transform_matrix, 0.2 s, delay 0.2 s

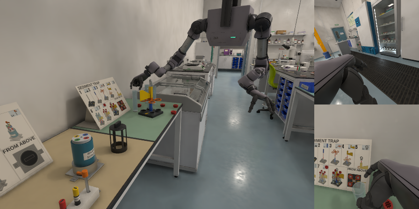R 439 -550 986, 56 13 -82, 15 -99 -5, 37, tips 15 11 124, 24 82 126, 5 43 75, -11 40 66, -27 38 59. L 325 316 931, 44 12 -89, -16 -96 -22, 96, tips 15 12 123, 26 -105 124, 5 -106 125, -16 -106 122, -40 -102 103. Base. Camera 1521 394 1284, -79 -54 -29, -57 82 0
right matrix: 0.818 0.151 0.555 0.439 0.096 -0.987 0.127 -0.550 0.567 -0.051 -0.822 0.986; gripper: 0.037; thumb: 0.015 0.011 0.124; index: 0.024 0.082 0.126; middle: 0.005 0.043 0.075; ring: -0.011 0.040 0.066; little: -0.027 0.038 0.059
left matrix: 0.883 -0.162 0.441 0.325 -0.239 -0.963 0.124 0.316 0.404 -0.215 -0.889 0.931; gripper: 0.096; thumb: 0.015 0.012 0.123; index: 0.026 -0.105 0.124; middle: 0.005 -0.106 0.125; ring: -0.016 -0.106 0.122; little: -0.040 -0.102 0.103
base: 0.000 0.000 0.000

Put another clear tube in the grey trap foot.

right matrix: 0.818 0.150 0.556 0.455 0.096 -0.987 0.125 -0.545 0.567 -0.049 -0.822 0.962; gripper: 0.027; thumb: 0.015 0.016 0.124; index: 0.023 0.073 0.126
left matrix: 0.883 -0.163 0.441 0.325 -0.239 -0.963 0.123 0.315 0.405 -0.214 -0.889 0.931
